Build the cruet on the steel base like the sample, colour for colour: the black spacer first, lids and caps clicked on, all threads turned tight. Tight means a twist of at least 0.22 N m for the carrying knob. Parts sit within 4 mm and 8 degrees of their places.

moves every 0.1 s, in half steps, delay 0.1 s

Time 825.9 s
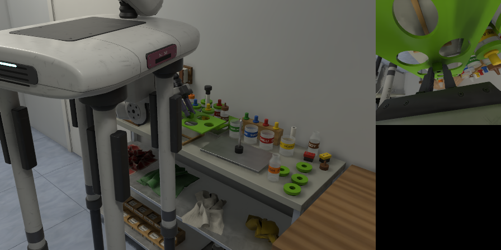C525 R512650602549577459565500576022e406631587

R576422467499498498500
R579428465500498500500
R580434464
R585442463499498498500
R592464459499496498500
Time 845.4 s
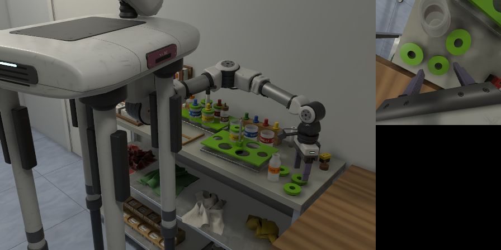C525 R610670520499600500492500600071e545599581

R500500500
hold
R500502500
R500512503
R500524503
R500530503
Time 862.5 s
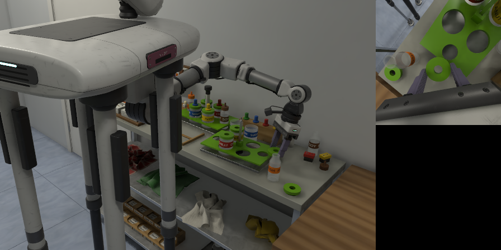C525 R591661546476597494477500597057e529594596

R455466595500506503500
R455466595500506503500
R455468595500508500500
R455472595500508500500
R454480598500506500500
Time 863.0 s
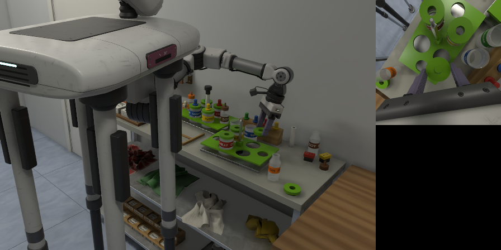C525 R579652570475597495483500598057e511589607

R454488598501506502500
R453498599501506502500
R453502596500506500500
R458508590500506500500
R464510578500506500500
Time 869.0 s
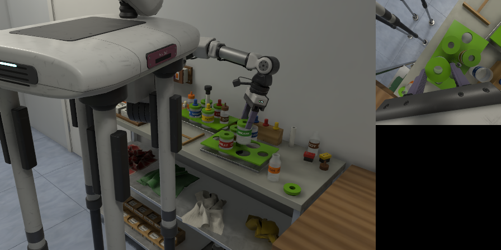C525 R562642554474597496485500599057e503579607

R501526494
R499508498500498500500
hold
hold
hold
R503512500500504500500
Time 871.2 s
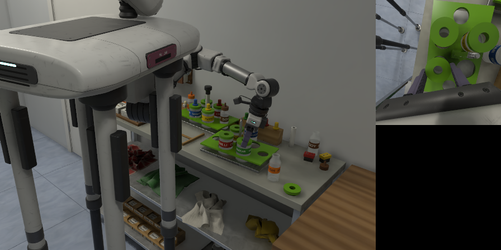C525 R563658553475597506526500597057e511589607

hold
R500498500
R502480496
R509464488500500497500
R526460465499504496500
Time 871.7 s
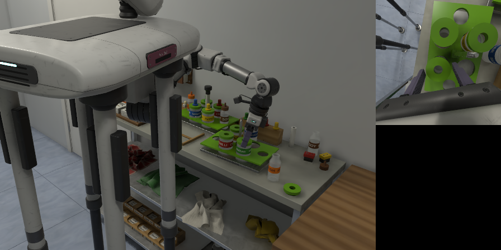C525 R563656552475597506526500597067e511588607

R547470439498506491504
R562482417496508488500
R569492409495510486500
R569496407495510486500
R571498405495510486500
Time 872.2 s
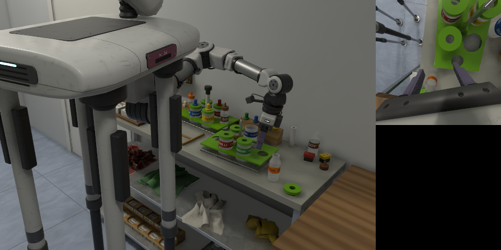C525 R576650535484599505532500595071e523586599

R570500404495510486500
R568508408495510486500
R559538419495508486500
R549570435496506488500
R538584448497504492500
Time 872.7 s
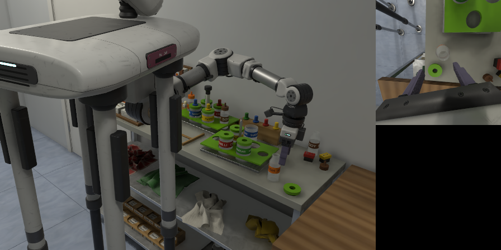C525 R593654513495600502540500592071e540588584

R532576456497504492500
R524560466
R517544477499504496500
R509524488499502498500
hold
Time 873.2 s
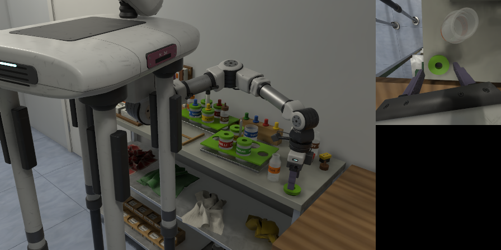C525 R600670504499600501543500591071e548598576

hold
hold
hold
R501512502
R501526502499500498500
R501532502
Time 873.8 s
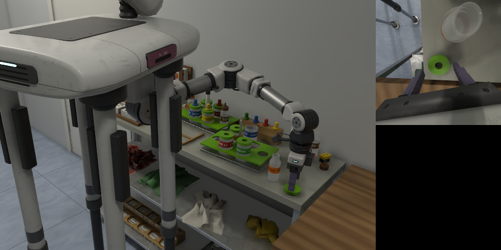C525 R600671504500600500542500591071e548598576

R501526502
R501516502
hold
hold
R500500500500500500460
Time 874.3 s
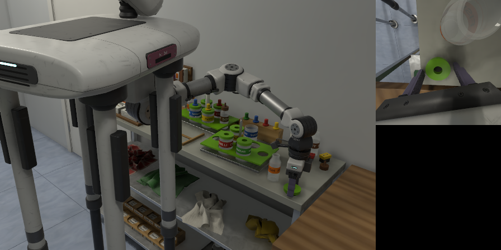C525 R600676505500600500542500591071e549601576

R500500500500500500460
R500500500500500500460
hold
R500500500500500500460
R500500500500500500460
R500500500500500500490
R500500500500500500490
R500500500500500500490
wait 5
R500480503
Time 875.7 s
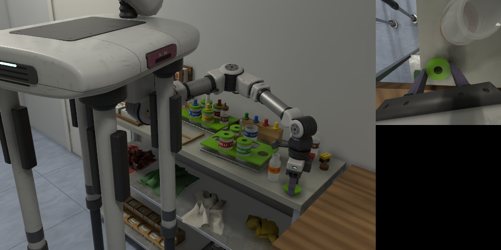C525 R600676505500600500542500591055e549601576

R498456507
R496426518
R492410529
R491398537
R488398547
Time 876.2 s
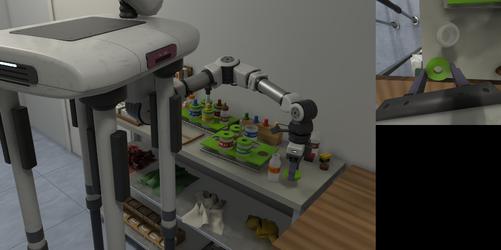C525 R599661509501600500542500591055e545595579

R482422569
R477452591
R473482609e432500569
R472496615
R470504616
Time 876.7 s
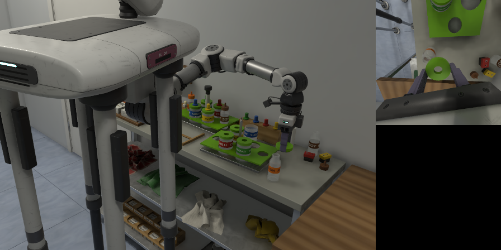C525 R593647529500600500542500591055e532587591

R470504616
R470508616
R470510616
R470510616
R470508616
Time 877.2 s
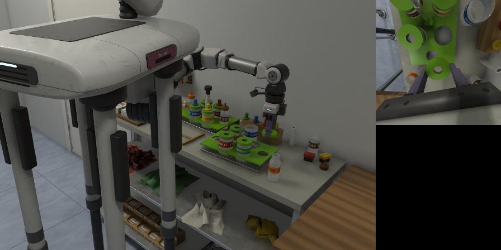C525 R586649558500600500542500591055e513590606

R470506616
R471508613
R473508606
R476506594
R480504573
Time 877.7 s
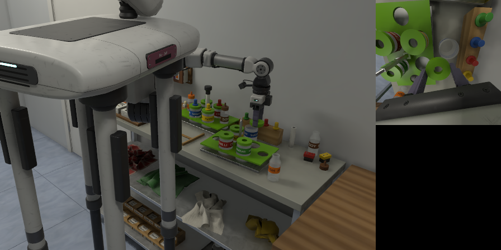C525 R578651586500600500542500591055e495593614

R486504551
R493502528
hold
hold
hold
R503512498494500489500
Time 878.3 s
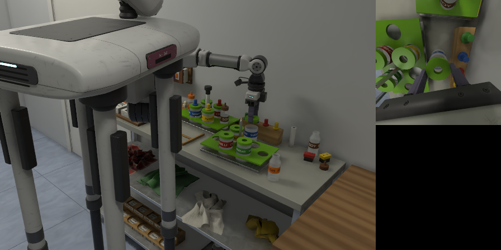C525 R576651595500600500542500591055e489594616

R504522499490500477500
R503526500485500471500
R500522500487500473500
R500518500491500482500
R500514500
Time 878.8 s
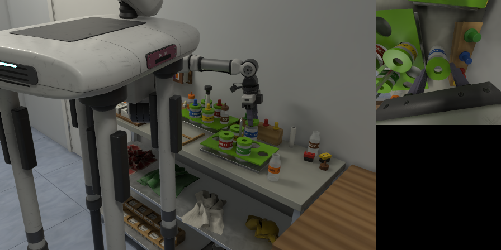C525 R576656595516598492543500591055e479602618

R497508502500500500500
R494504502502500503500
R492504503506500511500
R496506501509500518500
R500506500511500524500
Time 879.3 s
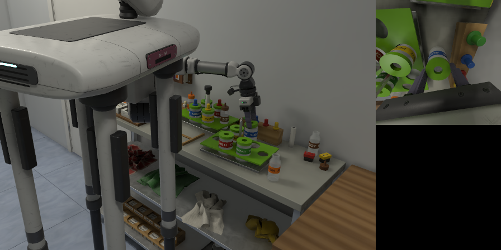C525 R575658595517598492543500591055e478603619

R500506500511500524500
R498506501509500518500
R497510502507500512500
hold
hold
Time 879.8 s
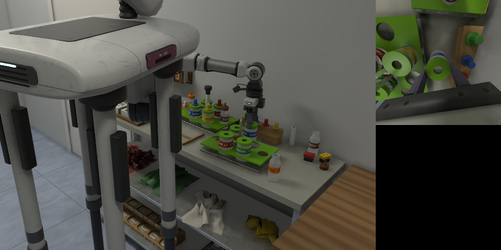C525 R575658595501600499542500591055e488597617

hold
R500508500501488502500
R500506500500478500500
R503500500494474489500
R501496502489476479500
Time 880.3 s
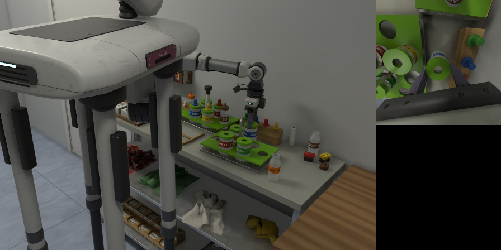C525 R575658595500600500536500593055e489597616

R498494501487474477500
R498496501489472483500
R498500501494478492500
R497502502497486500500
R497504502502494509500
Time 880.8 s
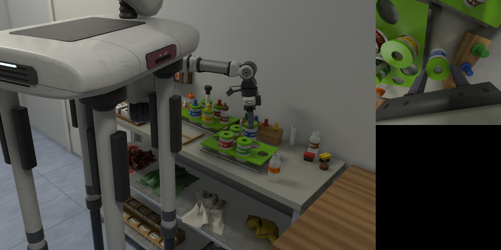C525 R575658595515599494515504599055e479600618

R498506501507498515500
R500506500509500518500
R498506501509502518500
R498504501507502512500
R500504500503500508500
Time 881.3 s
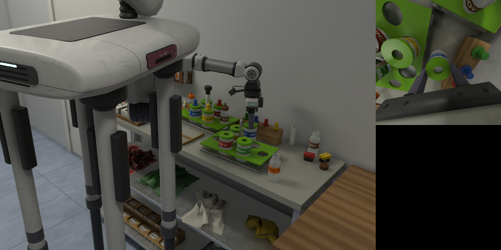C525 R575659596504600498513501599055e485597617

hold
hold
R500502500500500500500
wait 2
R500510500
R500516500
R500522500
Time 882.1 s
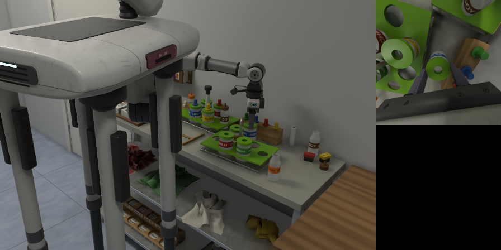C525 R575659596500600500513500599055e488596616

R500526500
R500530500
R499532498
hold
hold
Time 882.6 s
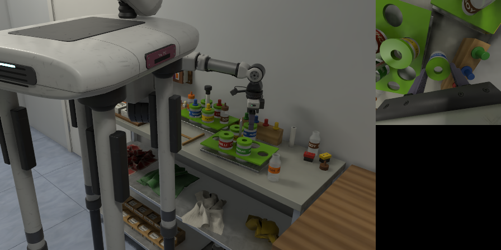C525 R575660596500600500513500599055e488596616

R499512498
R499492498e498502501
R498462491498502501500
R499428483500504500500
R500408470500506500500
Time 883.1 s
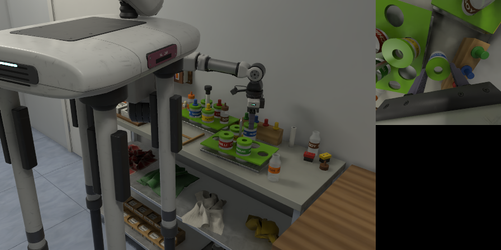C525 R575658595500600500513500599055e488596616

R501404462500508500500
R502406453500512500500
R500418444500514500500
R501460429500516500500
R501506419500518500500
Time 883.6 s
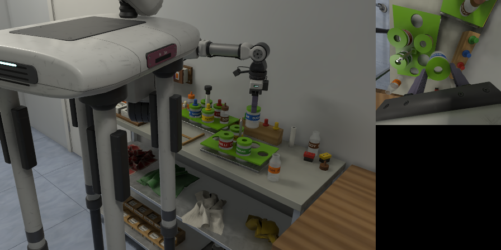C525 R575635585500600500521500598055e490584613

R499544430498516501500
R501558452498510501500
R500556470500506500500
R500542480500504500500
R499522488
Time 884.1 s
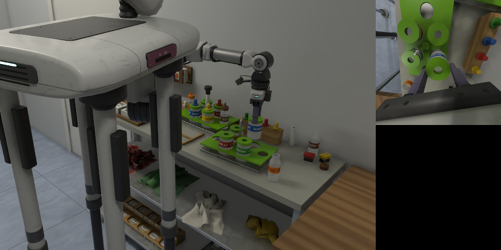C525 R575643570500600500532500595055e496587612

hold
hold
hold
R501512502500496500500
R500524503500490500500
R500530503500482500500
